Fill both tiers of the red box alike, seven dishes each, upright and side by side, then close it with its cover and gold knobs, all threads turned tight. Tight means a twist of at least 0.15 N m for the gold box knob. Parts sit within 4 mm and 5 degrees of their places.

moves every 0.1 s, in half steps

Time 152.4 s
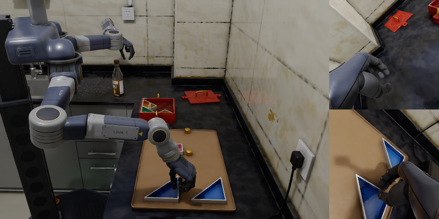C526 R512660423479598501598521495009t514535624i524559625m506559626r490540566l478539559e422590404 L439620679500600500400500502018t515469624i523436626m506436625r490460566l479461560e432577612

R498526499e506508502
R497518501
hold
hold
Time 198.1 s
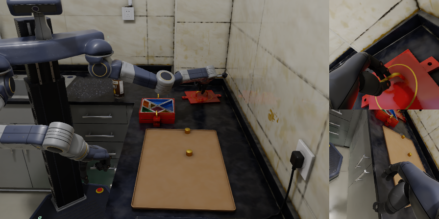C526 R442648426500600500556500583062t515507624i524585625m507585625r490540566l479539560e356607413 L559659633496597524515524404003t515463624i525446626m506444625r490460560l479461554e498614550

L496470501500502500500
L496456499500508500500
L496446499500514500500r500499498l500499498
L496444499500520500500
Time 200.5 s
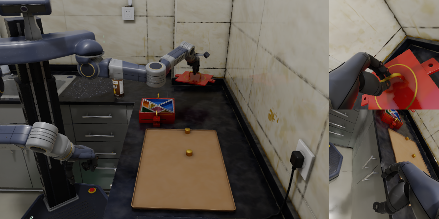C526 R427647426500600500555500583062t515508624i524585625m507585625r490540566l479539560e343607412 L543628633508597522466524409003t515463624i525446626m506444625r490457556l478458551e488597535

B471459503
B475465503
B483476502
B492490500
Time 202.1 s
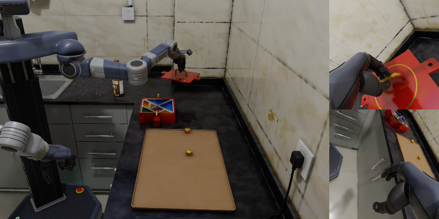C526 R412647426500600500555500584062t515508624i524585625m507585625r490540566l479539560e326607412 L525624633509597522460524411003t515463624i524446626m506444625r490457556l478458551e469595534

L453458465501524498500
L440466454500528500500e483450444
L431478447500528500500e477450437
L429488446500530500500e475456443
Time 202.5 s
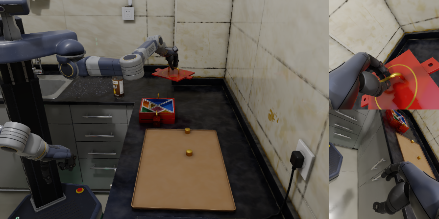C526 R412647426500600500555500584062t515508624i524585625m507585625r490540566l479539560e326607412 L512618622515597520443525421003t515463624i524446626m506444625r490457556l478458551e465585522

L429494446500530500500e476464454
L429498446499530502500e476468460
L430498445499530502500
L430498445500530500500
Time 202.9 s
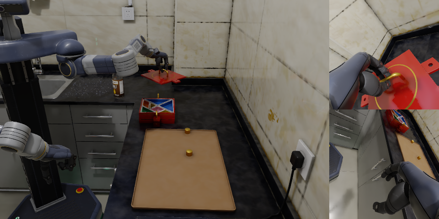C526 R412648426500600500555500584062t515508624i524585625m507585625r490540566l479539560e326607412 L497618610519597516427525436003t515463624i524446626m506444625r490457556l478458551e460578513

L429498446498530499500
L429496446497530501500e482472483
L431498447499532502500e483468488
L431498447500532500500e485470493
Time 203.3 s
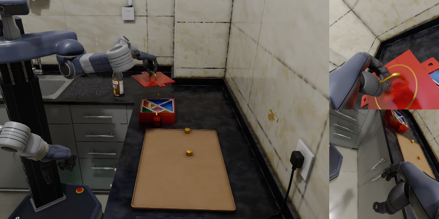C526 R412648426500600500555500584062t515508624i524585625m507585625r490540566l479539560e326607412 L482618598522597512415525454003t515463624i524446626m506444625r490457556l478458551e456573509

L429498446498530499500e492478499
L430502445497530501500e504504506
L431508447497532501500e514506515
L436522451497532501500
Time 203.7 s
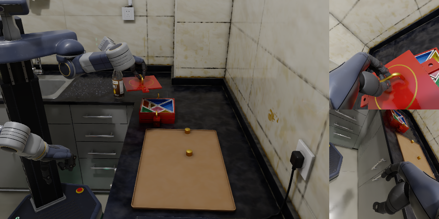C526 R412648426500600500555500584062t515508624i524585625m507585625r490540566l479539560e326607412 L468620586525597507407526474003t515463624i524446626m506444625r490457556l478458551e456571510

L441534455497530501500e523504539
L453550465497530501500e533516553
L465558478498528499500
L480552489498520499500
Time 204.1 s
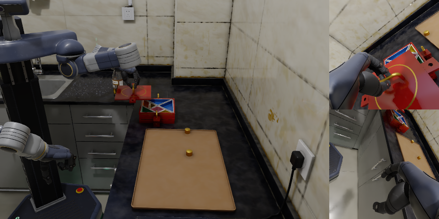C526 R412648426500600500555500584062t515508624i524585625m507585625r490540566l479539560e326607412 L459631579526597501404526494003t515463624i524446626m506444625r490457556l478458551e462573521

L491536497497514501500
L496518499
L496504501500502500500
hold
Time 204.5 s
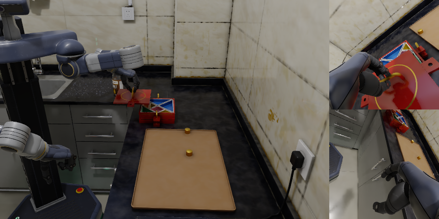C526 R412648426500600500555500584062t515508624i524585625m507585625r490540566l479539560e326607412 L459635579526597500403526498003t515463624i524446626m506444625r490457556l478458551e465576526

hold
hold
hold
hold
hold
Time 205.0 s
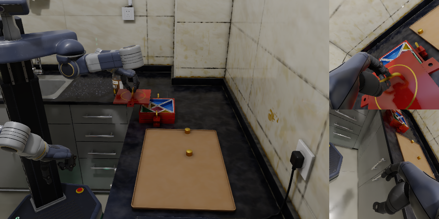C526 R412648426500600500555500584062t515508624i524585625m507585625r490540566l479539560e326607412 L459635579525597500403525498003t515463624i524446626m506444625r490457556l478458551e465576526

L497498503
hold
hold
hold
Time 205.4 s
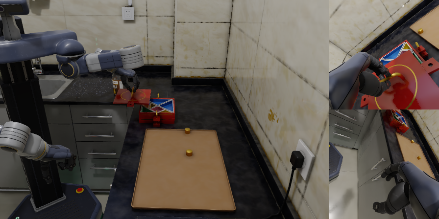C526 R412648426500600500555500584062t515508624i524585625m507585625r490540566l479539560e326607412 L459635579525597500403525498003t515463624i524446626m506444625r490457556l478458551e465576527

L507496498
L516496497
L529498495
L541498493e478492452
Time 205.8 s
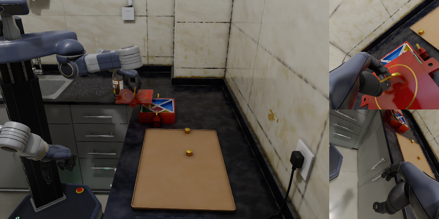C526 R412648426500600500555500584062t515508624i524585625m507585625r490540566l479539560e326607412 L463635578525597499403525498003t515463624i524446626m506444625r490457556l478458551e463576522

L547498491501500498500e473490449
L551498492t502482493i497511495e472492452
L553498493501500498500e473496455
L556498491
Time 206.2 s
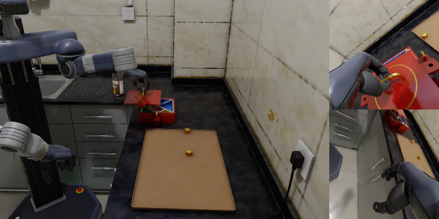C526 R412648426500600500555500584062t515508624i524585625m507585625r490540566l479539560e326607412 L474635576526597499403526498003t515463624i524446625m506444625r490457556l478458551e458574512

L556498491499500497500
L554498491
L549500491
L541504493e487502481
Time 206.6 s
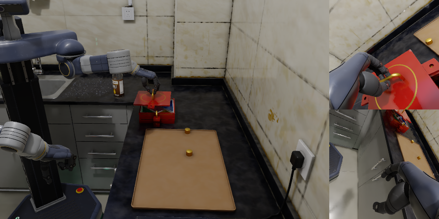C526 R412648426500600500555500584062t515508624i524585625m507585625r490540566l479539560e326607412 L487636574527596499404527498003t515463624i524446625m506444625r490457556l478458551e455575506

L525508496e494504494
L511508499501500498500e499508497
L502504501e498504499
hold
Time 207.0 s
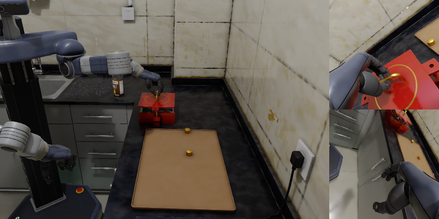C526 R412648426500600500555500584062t515508624i524585625m507585625r490540566l479539560e326607412 L491638573527596499404527498003t515463624i524446625m506444625r490457556l478458551e455576505

hold
hold
hold
L497498501502496501500
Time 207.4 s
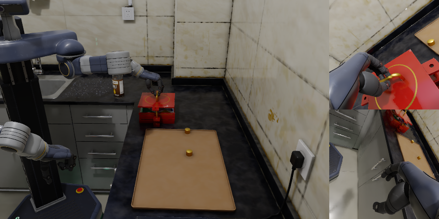C526 R412648426500600500555500584062t515508624i524585625m507585625r490540566l479539560e326607412 L491638573527596499404527498003t515463624i524446625m506444625r490457556l478458551e454576505

L498498499502494501500
hold
L497496501501498498500
hold
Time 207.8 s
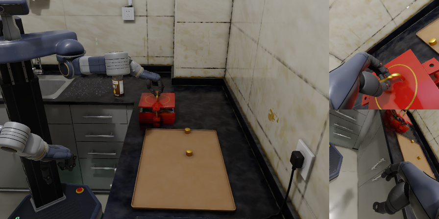C526 R412648426500600500555500584062t515508624i524585625m507585625r490540566l479539560e326607412 L491638573527596501404527496003t515463624i524446625m506444625r490457556l478458551e453576504

Lt504481493i497510496m500508496
hold
L496498499499500502500
L496500499
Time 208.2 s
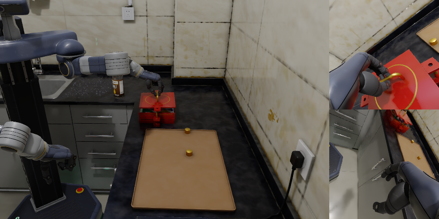C526 R412648426500600500555500584062t515508624i524585625m507585625r490540566l479539560e326607412 L491638573527596501404527496003t515463624i524446625m506445625r490457556l478458551e453576503

L498502499
L497506501
L497508501
L497508501
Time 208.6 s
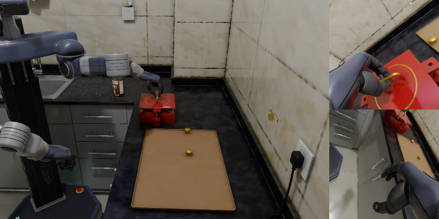C526 R412648426500600500555500584062t515508624i524585625m507585625r490540566l479539560e326607412 L491640573527596500404527495000t516461623i524447625m506446624r490457556l478458551e453577503

hold
Lt501489496
hold
Lt499507503i501497501m500500503r500503510l501502509
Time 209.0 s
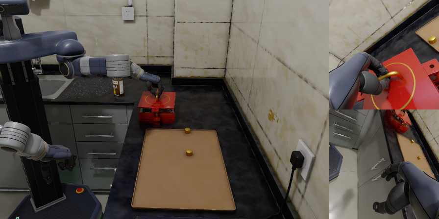C526 R412648426500600500555500584062t515508624i524585625m507585625r490540566l479539560e326607412 L491641573527596501404527495000t516456622i523448624m506449623r490457556l478458551e454578504

Lt499504502i500498501m500496503
L497496501t500496499i499502499m500499500r500501507l500501506
L497494501497500501500t502485494i498507497m500504496r500499498l500500498
L497492503t502482493i498508497m500508495r500500497l501500497
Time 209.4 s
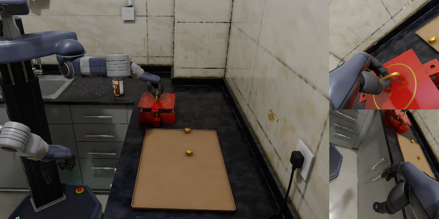C526 R412648426500600500555500584062t515508624i524585625m507585625r490540566l479539560e326607412 L491640573526597500404526495000t515459624i523447625m506447624r490459564l479460558e454578504

L497490503496500501500r500500497
L497490503t502487495i499508497m499505498r500500497l501499498
L497490501496500501500m499505498l500500498
L497492501r500500497l500500498
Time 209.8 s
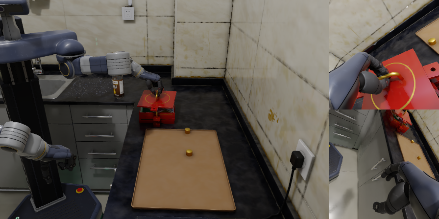C526 R412648426500600500555500584062t515508624i524585625m507585625r490540566l479539560e326607412 L491639573525597497403525495000t515456623i524448625m506449624r490459560l479460555e455576505

L497494501r500499497l500500498
Ll500499498
L497496501r500499498l500499498
Lr500499498
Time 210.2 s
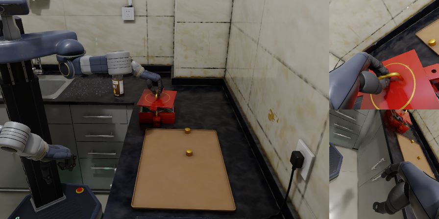C526 R412648426500600500555500584062t515508624i524585625m507585625r490540566l479539560e326607412 L491638574525597497403525495000t515456623i524448625m506449624r490459557l479459552e455576506

Ll500499499
L497498501498498499500r499499499
L497496503491490501500
L498494506487484502500e496480501
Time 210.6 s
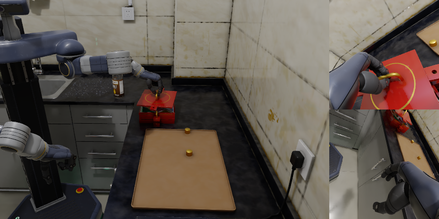C526 R412648426500600500555500584062t515508624i524585625m507585625r490540566l479539560e326607412 L491638574525597495403524491000t515456623i524448625m506449624r490458556l478458551e455575506

L498492506r500499500
L497492503
L496492499500500500500
L496492499
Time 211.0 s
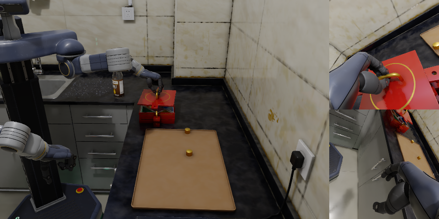C526 R412648426500600500555500584062t515508624i524585625m507585625r490540566l479539560e326607412 L491637574525597492404524485000t515456623i524448625m506449624r490457556l478458551e454573506

hold
L497494501
hold
Lt502487494
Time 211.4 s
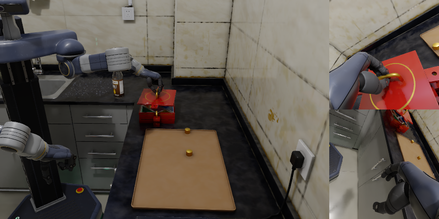C526 R412648426500600500555500584062t515508624i524585625m507585625r490540566l479539560e326607412 L491637574525597492404524485000t515456623i524448625m506449624r490457556l478458551e454573506

hold
hold
L487496502500498500500t502487495
L473496504498496499500
